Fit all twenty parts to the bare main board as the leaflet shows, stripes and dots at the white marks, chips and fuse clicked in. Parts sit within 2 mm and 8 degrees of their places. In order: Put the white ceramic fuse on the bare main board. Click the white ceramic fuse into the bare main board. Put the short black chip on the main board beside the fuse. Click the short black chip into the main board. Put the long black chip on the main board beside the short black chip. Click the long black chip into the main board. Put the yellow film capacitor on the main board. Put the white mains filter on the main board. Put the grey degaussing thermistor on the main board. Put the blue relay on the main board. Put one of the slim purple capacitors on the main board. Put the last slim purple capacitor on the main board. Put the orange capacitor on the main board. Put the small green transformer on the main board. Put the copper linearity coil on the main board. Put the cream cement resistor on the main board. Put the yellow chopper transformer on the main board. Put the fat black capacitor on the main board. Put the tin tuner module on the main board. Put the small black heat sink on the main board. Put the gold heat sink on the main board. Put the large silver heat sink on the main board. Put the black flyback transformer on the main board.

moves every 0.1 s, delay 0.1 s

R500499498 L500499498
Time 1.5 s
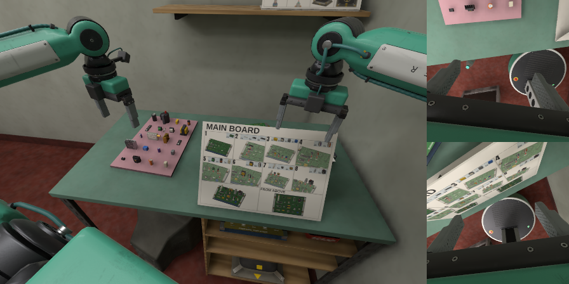C540 R561579342500600499589500455110e621535272 L434580359500600500589500454110e362542301

R500497499
R500491499
R498481500501501500500e494488500
R495468500501502501500e490477498
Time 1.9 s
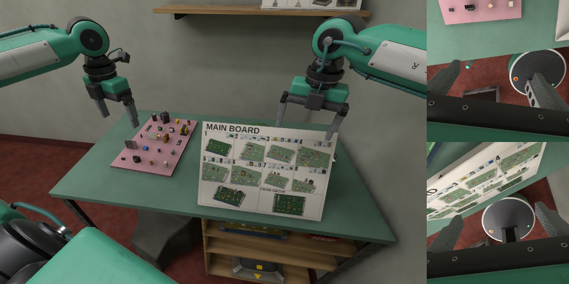C541 R560575342500600499589500454110e620533272 L434580359500600500589500454110e362542301

R492456499501502501500e486468496
R490444497501502501500e481461494
R487435495502502502500e479456490
R483429492503502503500e475454487
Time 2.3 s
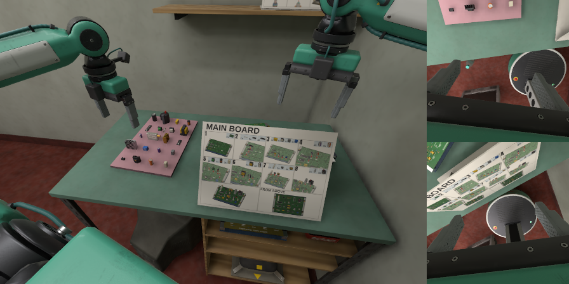C541 R556554342497600501588503452110e613517269 L434580359500600500589500454110e362542301

R479425487504502503500e473453483
R476423482504501503500e470453480
R473424479504501504500e468455478
R472428476504500504500e468460477
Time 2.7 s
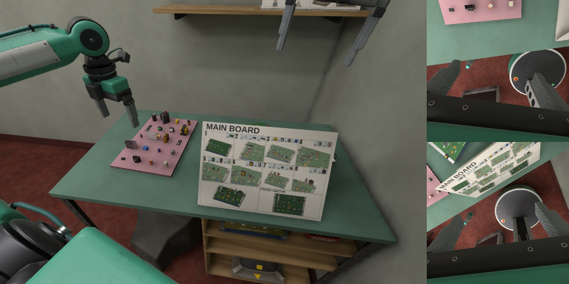C540 R546522336493599507586510451110e601497260 L434580359500600500589500454110e363541301

R473435474505500504500e470465477
R475444474505499503500e473470479
R479454476504499503500e477477482
R483466481503499502500e481484487
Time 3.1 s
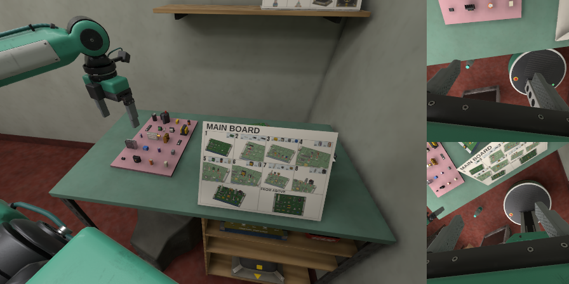C540 R535498326488598513586517452110e591484251 L434580359500600500589500454110e363541302

R488478487e487490492
R495490493501500501500e493495497
R499496497
hold
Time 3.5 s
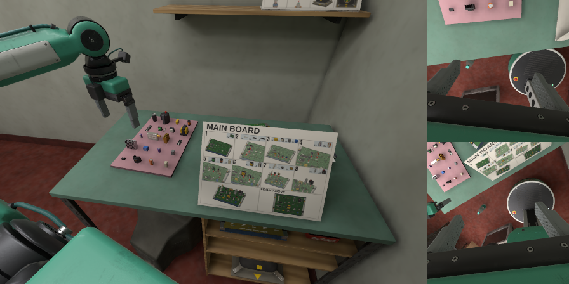C540 R532492323487598515586519453110e588481248 L434580359500600500589500454110e363541302

R501499498
hold
hold
hold
R501499496
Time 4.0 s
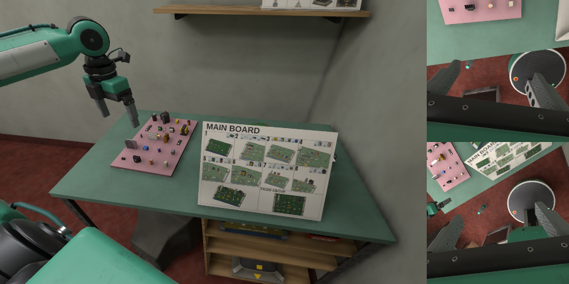C540 R532492323486598515586519453110e587481248 L434580359500600500589500454110e363541302

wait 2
R501499498
hold
L500498499
R501494498e499496503 L500493499e501493501
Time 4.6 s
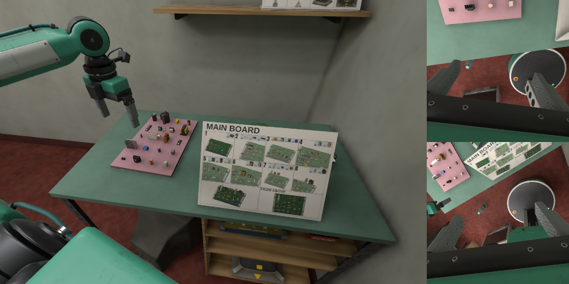C540 R532492322486598515586519453110e588481247 L434580359500600500589500454110e363541302

R501486498e499487503 L501486498e500485501
R501478498e498480502 L501478498e500478500
R501476497e497478502 L500475498e501476500
R500476497e497479503 L500476498e501477500
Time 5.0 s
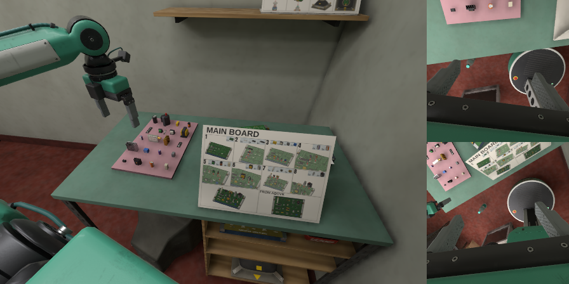C540 R532491322486598515586519453110e588480247 L434579359500600500589500454110e363539301

R500481498e500480503 L500481498e500481501
Re500488503 L500490499
hold
L501499498
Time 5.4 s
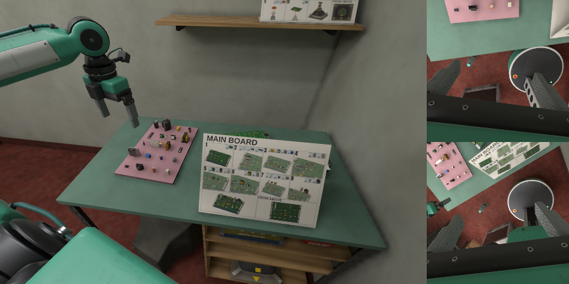C540 R532492322487598515586519453110e588481247 L434580359500600500589500454110e363542302

R501498498
hold
hold
B502502494
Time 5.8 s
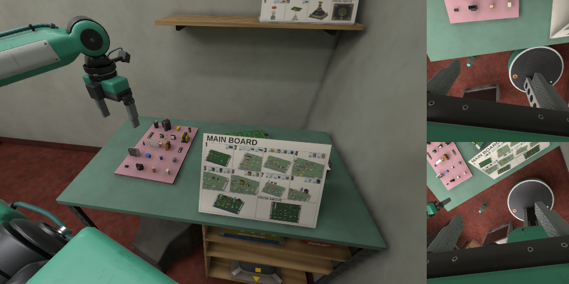C540 R532492322486598515586519453110e588481247 L434579359500600500589500454110e363541302

B506505482
B511509466
L501500501 B516513452
R502500501 B521517441
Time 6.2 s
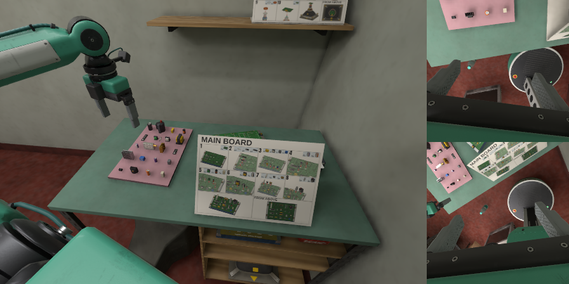C540 R532492323487598515586519453110e588481248 L434579360500600500589500454110e363541302

B524519433
B526519427
B526519425
B525519428
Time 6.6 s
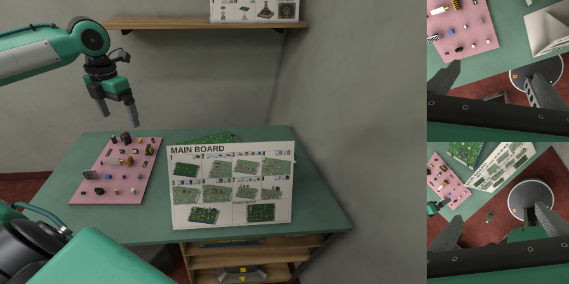C541 R532492323487598515586519453110e588481247 L434580359500600500589500454110e363541301

B522518434
B519515444
B515512456
B510508471
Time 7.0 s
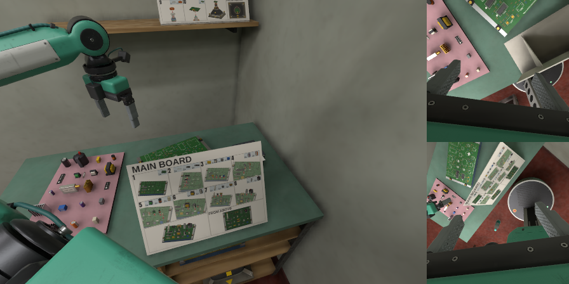C541 R532492322486598515586519453110e588481246 L434580359500600500589500454110e364541303

B504504486
hold
hold
hold
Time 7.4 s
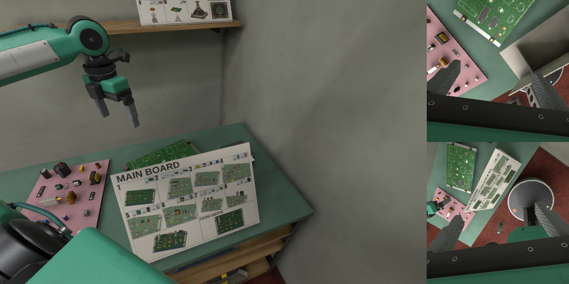C540 R532492322486598515586519453110e588481247 L434579359500600500589500454110e363541301

hold
hold
hold
hold
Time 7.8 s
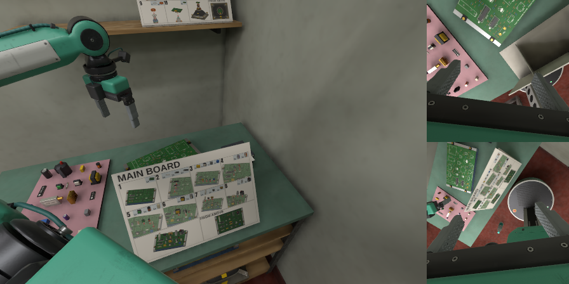C541 R532492323486598515586519453110e588481247 L434580359500600500589500454110e363541301

hold
hold
hold
hold
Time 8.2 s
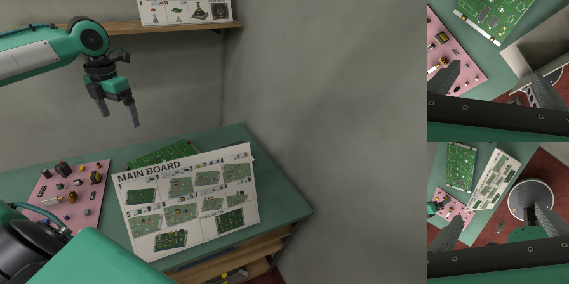C540 R532492322486598515586519453110e588481247 L434580359500600500589500454110e363541302

L499499499
L497500501500501500500e499500499
L494501503501502500500e500497498
L491501505501503500500e499496496
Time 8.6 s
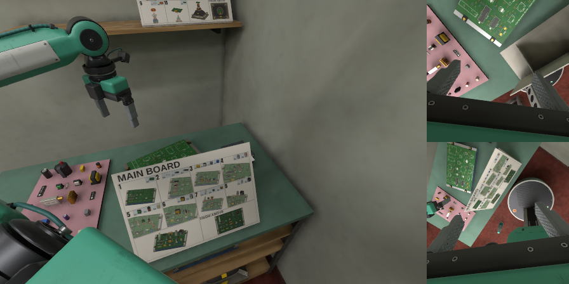C540 R532492322486598515586519453110e588481247 L433580360500600500588500453110e362541301

L488502506501504500500e498498495
L484503508501505500500e498498494
L481504510501505500500e497498493
L478505511501506500500e496499492
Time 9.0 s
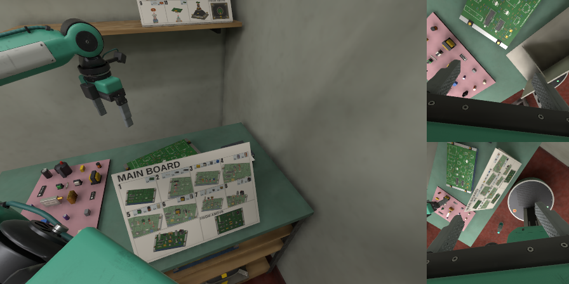C540 R532492322486598515586519453110e588481247 L426581364500600501585500447110e361541298

L474507511501506501500e496498491
L470509511501507501500e495501490
L467510510502507501500e494502488
L464511510502508501500e494504488
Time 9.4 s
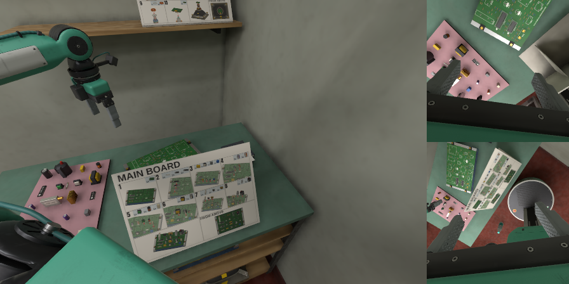C540 R532492322486598515586519453110e588481247 L414586369500600503580502439110e359540293

L461513509501508501500e494506489
L458515507501509501500e494508489
L457517505501509501500e493508487
L456520503501509501500e493510487
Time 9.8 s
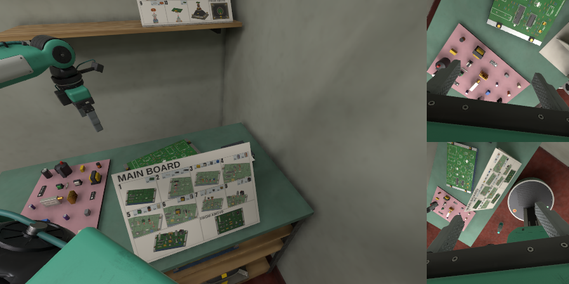C540 R532492322486598515586519453110e588481247 L394594373500600504570503429110e356543287

L455522501501509501500e494511488
L455524498500509501500e494513488
L457525496500509502500e494514488
L459526494500510502500e495513490
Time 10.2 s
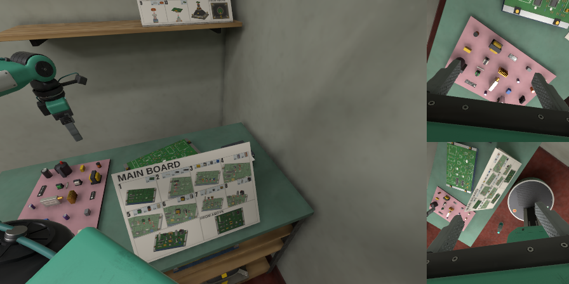C540 R532492322486598515586519453110e588481247 L377603373500600504561503421110e354547281

L461527492500510501500e495514490
L464528490499509501500e496514492
L468528490499508501500e496516492
L471527489499508501500e497515494
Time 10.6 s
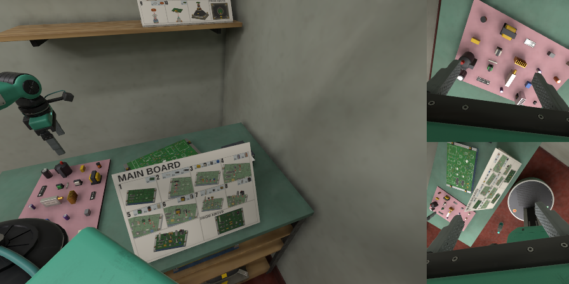C540 R532492322486598515586519453110e588481247 L362616370500600503550503414110e352553277

L475525490499508500500e498512496
L478524489498507501500e498513495
L482520490499506501500e498513496
L486517491499506500500e499509497
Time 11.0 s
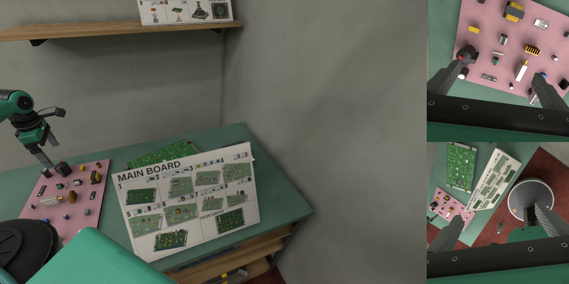C540 R532492322486598515586519453110e589481247 L352628366500600501540501408110e351559274

L489514492499505500500e500505500
Re497501502 L492510494499503500500e500505500
L496505496500502500500e500504501
L499501498e500501502
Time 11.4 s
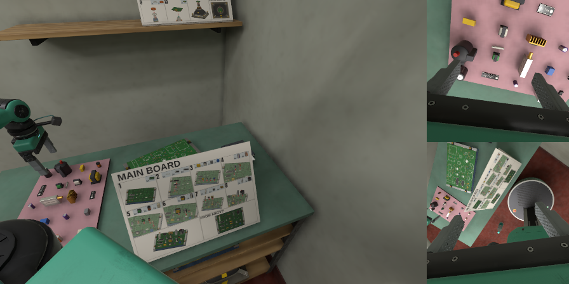C540 R532491323486598515586519453110e588481247 L349631364500600500536500407110e350560273

L500500498e500502502
hold
hold
hold
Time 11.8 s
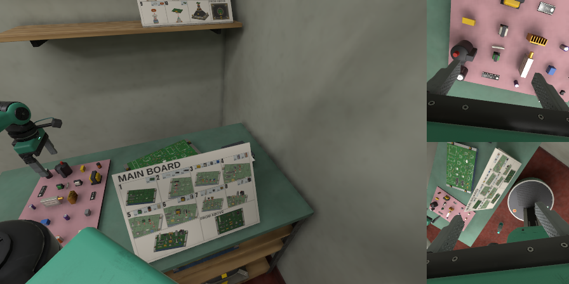C540 R532492323486598515586519453110e589481247 L349632364500600500535500406110e350561273

hold
hold
L501497498
hold
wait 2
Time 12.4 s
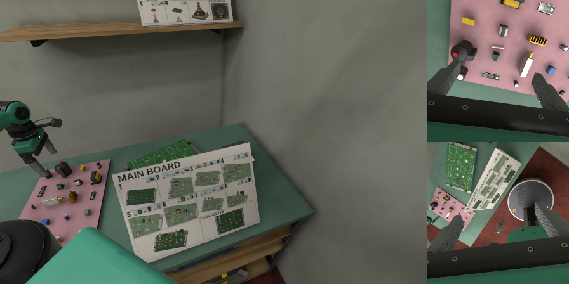C540 R532492322486598515586519453110e589481247 L349632364500600500535500407110e350561273

L501507498500500500460
L501517497500500500460
L500526498500500500460
L500529498500500500460
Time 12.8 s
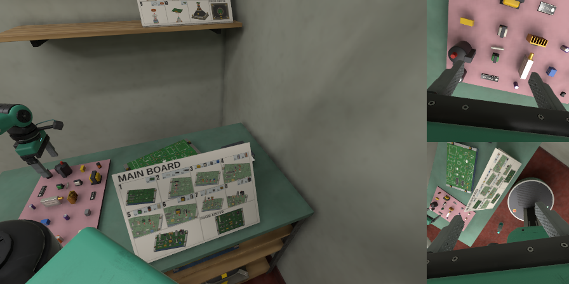C540 R532492323486598515586519453110e588481247 L349637363500600500536500407078e350561274

L500525499500500500476
L501517499
L501508499
hold
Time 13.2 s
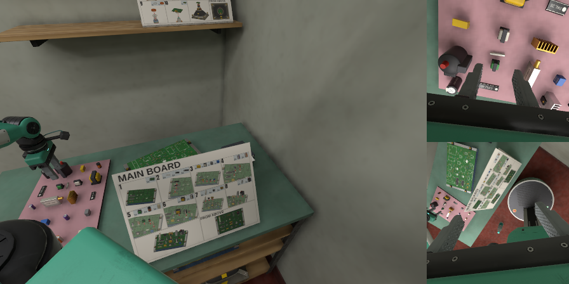C540 R532492322486598515586519453110e589481247 L349647364500600499535499407046e351561276

L500498498
hold
L500500499
L500508499500501501500
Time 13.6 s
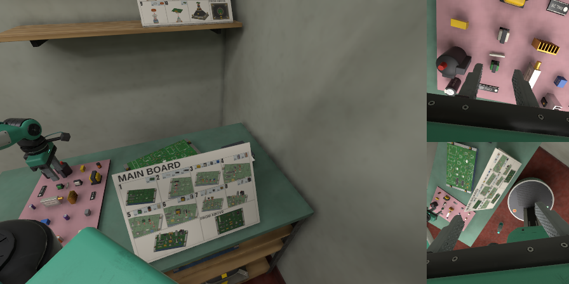C540 R532492322486598515586519453110e589481247 L349647363500600500536500407046e351561276

L500518499501502501500
L500528499501503500500e502506511
L500534499500504500500
L501531499500503500500
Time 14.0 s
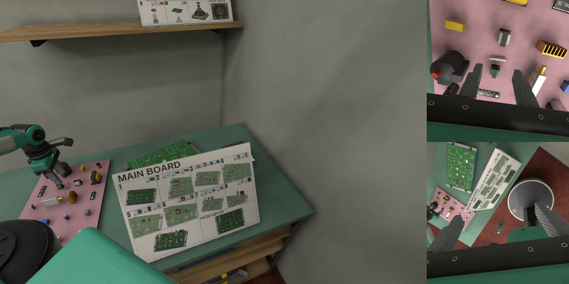C540 R532492323486598515586519453110e588481247 L349658364500600500532500405046e352562281

L500522498
L501512498
hold
L501500499
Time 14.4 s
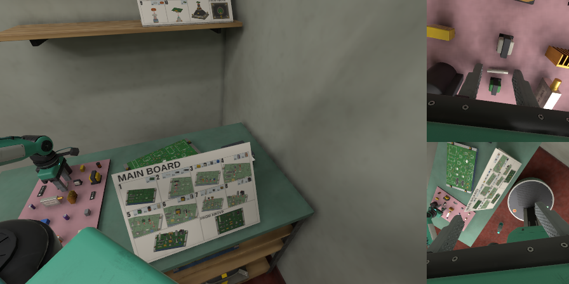C540 R532492322486598515586519453110e588481247 L349664363500600500531500405046e353562283

hold
L500499499500501500475
hold
L500498499500500500500
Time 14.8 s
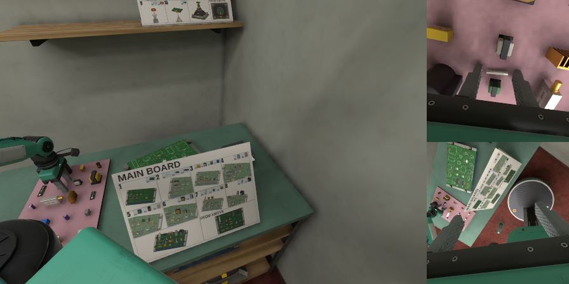C540 R532492322486598515586519453110e588481247 L349665364500600500530500405033e353563284

hold
hold
L501499499
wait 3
L500493499
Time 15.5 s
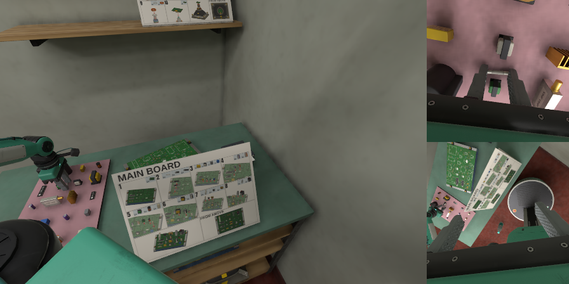C540 R532492322486598515586519453110e588481247 L349665364500600500530500405031e353563284

L501486499
L503479498
L507475498
L521472498
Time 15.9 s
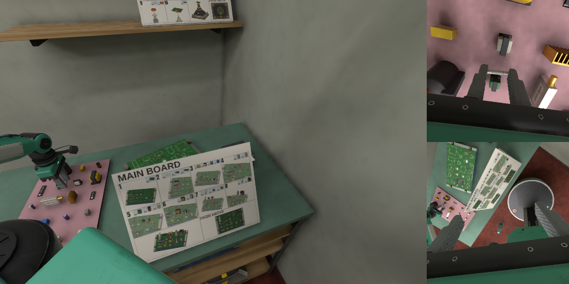C540 R532492322486598515586519453110e588481247 L350657363500600500530500405031e352561280

L537472498500502500500
L548478497500515500500e499501497
L553486497500528500500e500504501
L557492497500533499500
